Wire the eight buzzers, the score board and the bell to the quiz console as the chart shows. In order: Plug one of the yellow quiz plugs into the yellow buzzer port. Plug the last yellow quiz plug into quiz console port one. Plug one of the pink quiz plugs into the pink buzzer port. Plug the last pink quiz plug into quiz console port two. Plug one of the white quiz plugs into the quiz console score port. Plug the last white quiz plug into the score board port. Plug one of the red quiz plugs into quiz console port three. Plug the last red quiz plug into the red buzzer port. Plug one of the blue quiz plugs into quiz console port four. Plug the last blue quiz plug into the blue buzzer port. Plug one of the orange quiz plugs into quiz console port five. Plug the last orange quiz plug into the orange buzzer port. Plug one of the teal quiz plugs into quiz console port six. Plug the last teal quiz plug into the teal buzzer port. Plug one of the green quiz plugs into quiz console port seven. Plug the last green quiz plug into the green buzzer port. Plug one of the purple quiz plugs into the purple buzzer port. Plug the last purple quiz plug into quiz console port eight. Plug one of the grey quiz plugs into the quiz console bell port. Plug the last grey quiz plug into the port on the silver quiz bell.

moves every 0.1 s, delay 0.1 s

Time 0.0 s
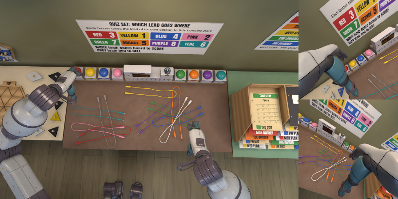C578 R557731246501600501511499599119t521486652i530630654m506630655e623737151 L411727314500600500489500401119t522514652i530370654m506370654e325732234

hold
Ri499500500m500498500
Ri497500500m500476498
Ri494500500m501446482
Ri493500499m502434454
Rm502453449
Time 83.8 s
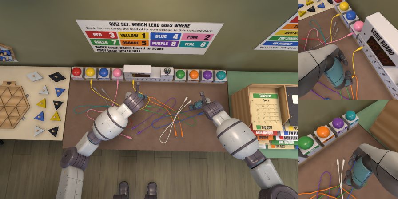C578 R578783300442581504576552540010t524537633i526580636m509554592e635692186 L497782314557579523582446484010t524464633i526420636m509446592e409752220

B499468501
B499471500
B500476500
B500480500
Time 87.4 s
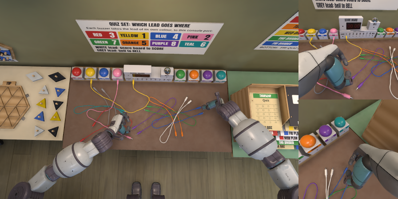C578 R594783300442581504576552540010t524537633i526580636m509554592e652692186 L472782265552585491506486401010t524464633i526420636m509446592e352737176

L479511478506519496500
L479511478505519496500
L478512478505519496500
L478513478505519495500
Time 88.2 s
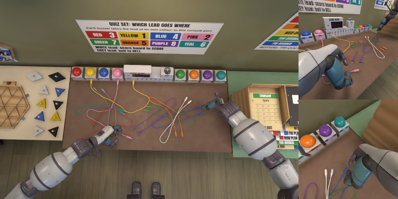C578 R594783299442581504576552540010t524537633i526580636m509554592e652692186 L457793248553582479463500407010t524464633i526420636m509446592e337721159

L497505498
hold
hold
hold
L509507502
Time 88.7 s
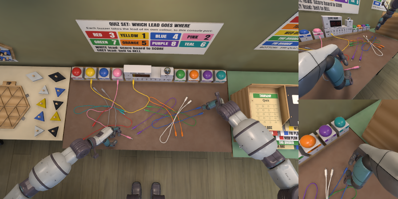C578 R594783300442581504576552540010t524537633i526580636m509554592e652692186 L456793248553582479463500407010t524464633i526420636m509446592e337720159

L519514504
L527520506
L526520507
L519521504
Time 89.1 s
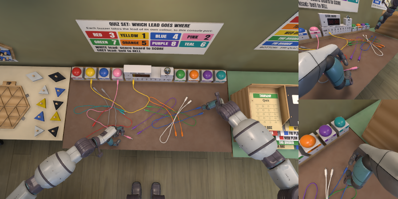C578 R594783300442581504576552540010t524537633i526580636m509554592e652692186 L465800250553582478463500407010t524464633i526420636m509446592e342729164

L510519501
L506514499500500500500
L507509497
L509507497
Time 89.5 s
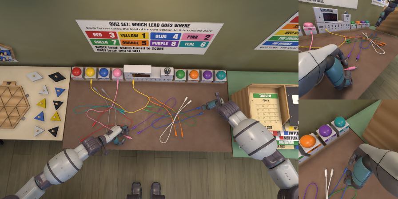C578 R594783300442581504576552540010t524537633i526580636m509554592e652692186 L469806250553582478462500407010t524464633i526420636m509446592e345734165

L509506497
L505504498
hold
hold
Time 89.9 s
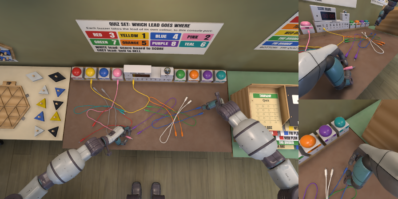C578 R594783299442581504576552540010t524537633i526580636m509554592e652692186 L471807249553582478462500407009t524463632i526420635m509446592e346736166

Li499500500
hold
Lt500499501i500504500
Lt500497501i501505500
hold
Lt499497500i500505500
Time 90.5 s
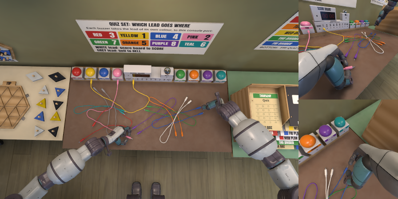C578 R594783299442581504576552540010t524537633i526580636m509554592e652692186 L471807249553582478462500407005t525461633i527424635m509446592e346736166

Li500505500
Lt499498500i501505500
Lt499497501i501505500
Lt499497501i501505500
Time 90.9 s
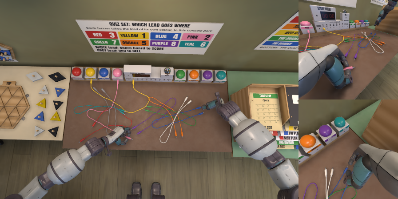C578 R594783299442581504576552540010t524537633i526580636m509554592e652692186 L471807249553582478462500407001t525459632i527430635m509446592e346736166

Lt499501501i499500500
Lt499498499i500502498m500500499
Lt500494497i501505496m500501496
Lt500492497i502508496
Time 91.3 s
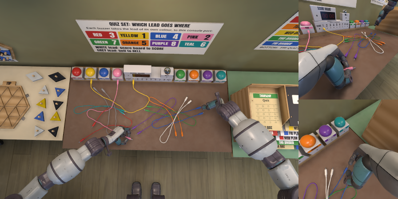C578 R594783299442581504576552540010t524537633i526580636m509554592e652692186 L471807249553582478462500407000t525458632i527432635m509446591e346736166

Lm500500496
Lt500492497m500500496
Li501508496m500500496
Lt500491497m500500496
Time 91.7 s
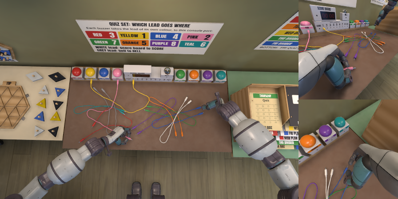C578 R594783299442581504576552540010t524537633i526580636m509554592e652692186 L471807249553582478462500407000t526458632i528432635m509446586e346736166

Lm500500496
hold
Lm500500497
hold
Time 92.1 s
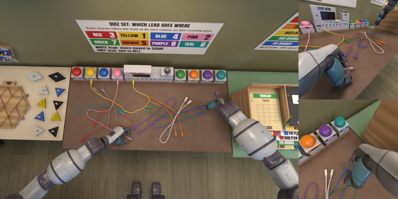C578 R594783299442581504576552540010t524537633i526580636m509554592e652692186 L471807249553582478462500407000t525457632i528432635m509446580e346736165

Lm500499498
L500502500
L500499500m500498499
L499496500
L496494502t500493497i501507496m500499499
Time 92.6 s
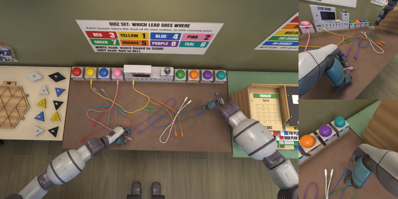C578 R594783300442581504576552540010t524537633i526580636m509554592e652692186 L471807249553582478462500407000t525457633i528432635m509444579e346736165

L491493504t500496498i500504498
L485493506t500497499
L481493508
L483488507e492484499
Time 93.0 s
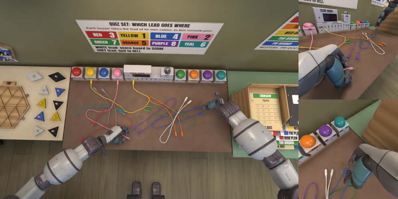C578 R594783300442581504576552540010t524537633i526580636m509554592e652692186 L465803252553582478463500407000t524457633i527432635m509444578e344732165

L487482506e492483500
L488475505
L486472505
L487475505
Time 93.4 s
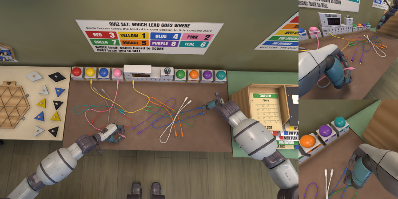C578 R594783300442581504576552540010t524537633i526580636m509554592e652692186 L460793254553582478463500407000t524457633i527432635m509444578e340725164

L489481505
L494490503
hold
hold
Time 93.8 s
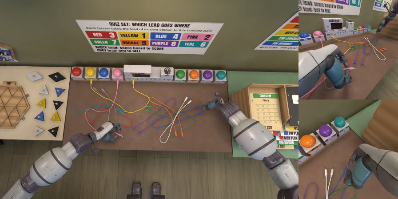C578 R594783300442581504576552540010t524537633i526580636m509554592e652692186 L458790255553582478463500407000t524457633i527432635m509444578e339722163

R490496502501498499500 L503499505498497501500
R478492503502496498500 L505497510496492501500
R464488506503494497500 L507495517494488502500t501496498
R455488507503492496500e487495520 L508495520492484503500
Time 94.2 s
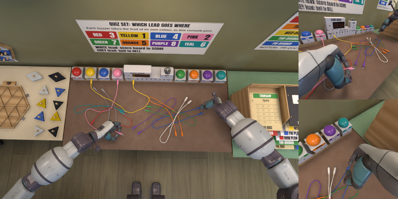C578 R587780300444583503575549544010t524537633i526580636m509554592e650692189 L459789258554581479471494404000t524457633i527432635m509444578e341724166

R447492509504491496500e482495525 L510494524491482503500t501495498
R445500509505490496500e479499528 L511494524491482502500t501494497i501505497
R448510508505491496500 L510494524491482501500t501493497i501506497
R454516507504491496500 L510495523491482501500t501492497i501507497
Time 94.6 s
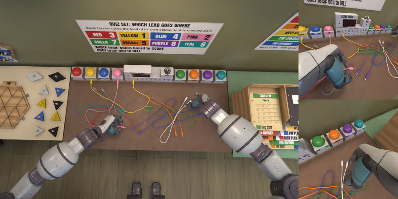C578 R563781304449586501570541558010t524537633i526580636m509554592e642691199 L464786269558580482499479402000t525457633i527432635m509444578e346729173

R464514506504493497500 L511493524491481500500t501491496i501508496
R475511504503495499500 L511494523491481500500
R487506501 L511495523491482499500t502490496i502509496
L511494523491482499500
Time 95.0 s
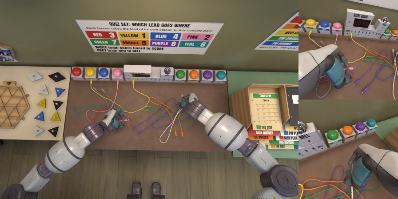C578 R554785305451587500567538563010t524537633i526580636m509554592e637695205 L468784278562577487520468407000t525457633i527432636m509444578e353734181

L510496522491482498500e520508521
L510496522492482498500e519507520
L510497522492482497500e520508519
L511497522492482496500e521510519
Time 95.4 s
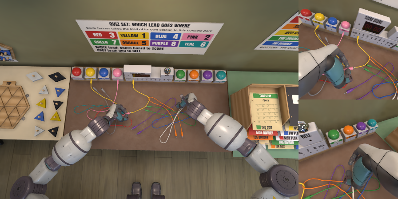C578 R554785305450587501567538563010t524537633i526580636m509554592e637695205 L472782287568573493540455420000t525457633i528432636m509444578e361738189

L511498522492482496500e521509517
L511498521492482495500
L511498521493482494500
L511500520493482494500
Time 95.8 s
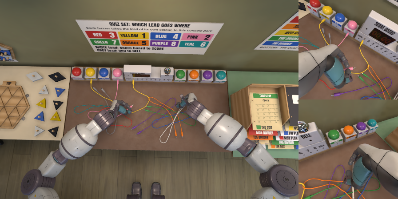C578 R554785305450587501567538563010t524537633i526580636m509554592e637695205 L477781297575566505556442441000t525456633i528432636m509444578e370741196

L511500520494482494500
L512499520494482493500
L511500520495482493500
L511500520495482493500
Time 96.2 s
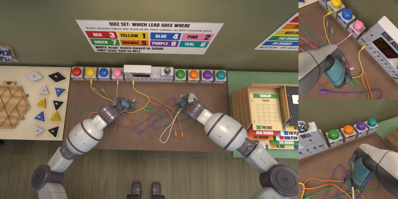C578 R554785305450587501567538563010t524537633i526580636m509554592e637695205 L481780305578560517561433458000t525456633i528432636m509444578e378746200

L511502519496482493500e520508510
L511504520496482492500
L509508520497484492500
L507512519498486493500
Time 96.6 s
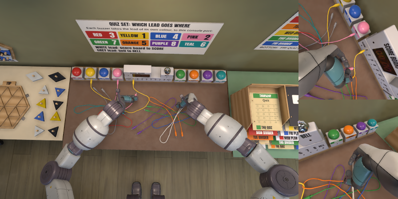C578 R554784305450587501567538563010t524537633i526580636m509554592e637695205 L485782315578552534560423479000t525456633i528432636m509444578e387750204

L505517516499489495500
L502518513499493497500
L500512507500496499500
L499504503t502492496i501508495
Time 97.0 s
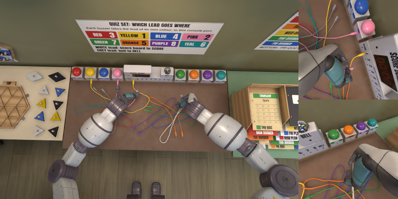C578 R554785305450587501567538563010t524537633i526580636m509554592e637695205 L486788320577550540559421486000t525456633i528432636m509444578e392754204

Lt501495497i500505497
R500500500 Lt501496498
hold
Li501504498
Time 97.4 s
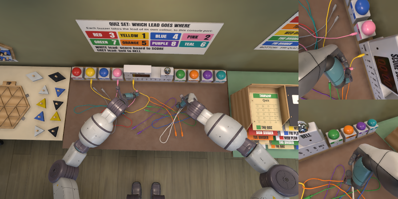C578 R554785305450587501567538563010t524537633i526580636m509554592e637695205 L486788320577550540559421485000t525457633i527432636m509444578e392754204

hold
hold
hold
hold
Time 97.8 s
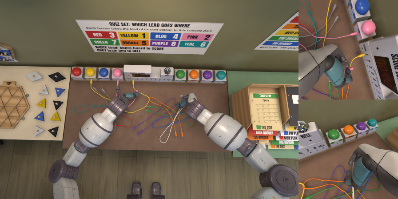C578 R554785305450587501567538563010t524537633i526580636m509554592e637695205 L486788320577550540559421485000t525457633i528432636m509444578e392754204

hold
R502495492501498498500 L501500501501499504500
R503490483501495496500e510490491 L501499501502499508500
R506483472502493494500e516485484 L502497501502498513500t501495498i501505498e507491512
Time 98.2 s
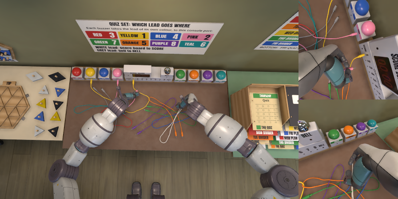C578 R555783302453588500566535566010t524537633i526580636m509554592e639693203 L486788320574553542563424485000t525457633i528432636m509444578e393753205

R508479464503491492500e520484479 L502497501503497517500
R508475459504489492500e523484473 L503496502504497519500
R509475457503488492500e523485471 L503498502503497520500t501494497i501506497
R508475458503489492500e521487471 L502497503503496520500t501493497
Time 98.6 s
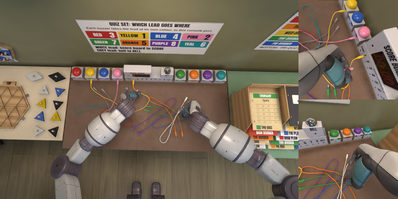C578 R559772284464593500559523578010t524537633i526580636m509554592e647687193 L486787321555569547582445485000t525457633i528432636m509444578e398749211

R507478462503490492500e519489473 L503499502502496521500t501492496i501507496
R506483470503492494500 L503498503502496521500t501491496i501508495
R505488479502494496500 L503499503502496521500t501490496i501509495
R502494489 L503499503502496521500
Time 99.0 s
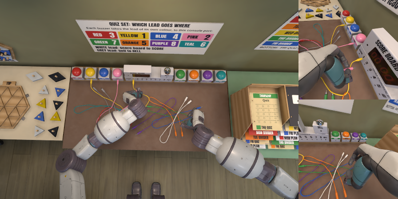C578 R562766273472596501552514584010t524537633i526580636m509554592e654684184 L486787322531580552595471488000t525457633i527432636m509444578e407745218

L504499503502496521500e528489518
L504499503501495520500t502490495e530488518
L503500504501495520500e532488516
L503499504501495521500e533489514
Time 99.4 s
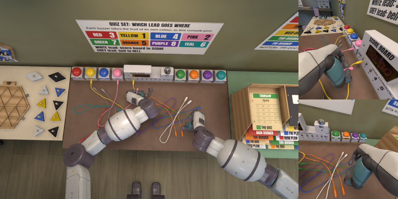C578 R562766273472596500552515584010t524537633i526580636m509554592e654684183 L486787324509584554600495492000t525457633i527432636m509444578e418741225

L503500503500496521500e534490512
L503502504500496519500
L502503507500496518500
L501508511500497515500t501492496i501508496
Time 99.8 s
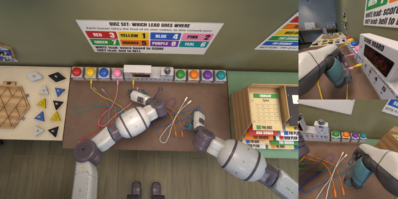C578 R562766273472596500552515584010t524537633i526580636m509554592e654684183 L486787326483583554598521498000t525457633i527432636m509444578e431737229

L500512515500497513500t501491495i502509495
L499514517500498510500t501492496i501508496
L499513516500499507500t501491496i502509495
L499508510
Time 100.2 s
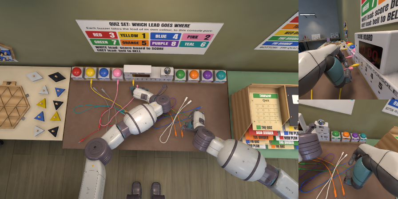C578 R562766273472596500552515584010t524537633i526580636m509554592e654684183 L485792332469580552593536500000t525457633i527432636m509444578e443737231

L499503504500500501500
Lt501492496i501508495
Lt501495497i501505497
Lt501495498i501504498
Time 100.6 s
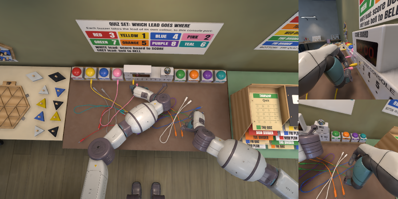C578 R562766273472596500552515584010t524537633i526580636m509554592e654684183 L484793333469579552593537500000t525457633i527432636m509444578e445737231

hold
hold
L501501500
hold
hold
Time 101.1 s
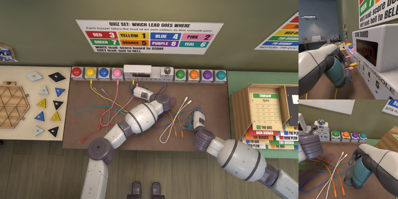C578 R562766273472596500552515584010t524537633i526580636m509554592e654684183 L485793333469579552593537500000t525457633i528432636m509444578e445737231

hold
L503502501502496501500
L506503503503494501500
L507503504502495501500
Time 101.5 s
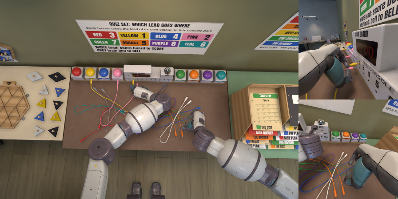C578 R562766273472596500552515584010t524537633i526580636m509554592e654684183 L485794333467578552593537504000t525457633i528432636m509444578e450737231

L503500505
R500500500 L500500505
L499500505e505495502
L499500505e505495502
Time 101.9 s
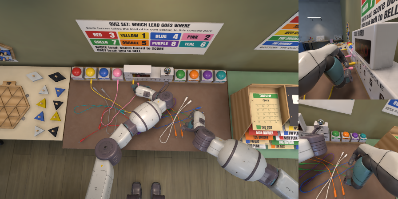C578 R562766273472596500552515584010t524537633i526580636m509554592e654684183 L486794335464578552592538507000t525457633i528432636m509444578e454736231

L500499506e505496502
L501500505
L501500504
hold
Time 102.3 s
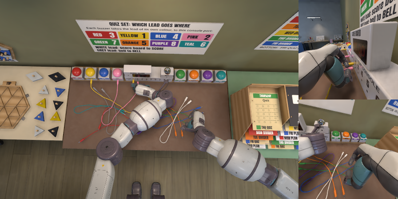C578 R562766273472596500552515584010t524537633i526580636m509554592e654684183 L486794337464578552592538507000t525457633i528432636m509444578e456735231

R500500500 L500500501t501495497i501506497
Lt501494497i501507496
Lt501493497
Lt501492496i501508495
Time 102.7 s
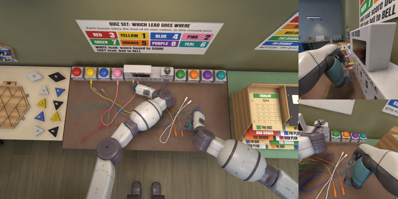C578 R562766273472596500552515584010t524537633i526580636m509554592e654684183 L486794338464578552592538507000t525457633i527432636m509444578e456735231

L501500502t502486493i502513492m500501501
L501501503t503480489i504519487
L501500505m500500501
L501501506t504479489i505520487
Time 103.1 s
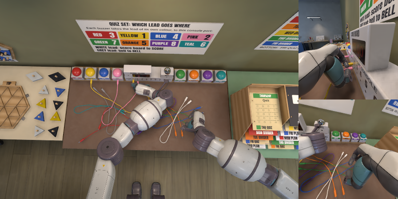C578 R562766273472596500552515584010t524537633i526580636m509554592e654684183 L486794338464577552592538507000t525456633i527432636m509445579e457735231

L502501506m500499499
L503501504m500500499
hold
L501502504
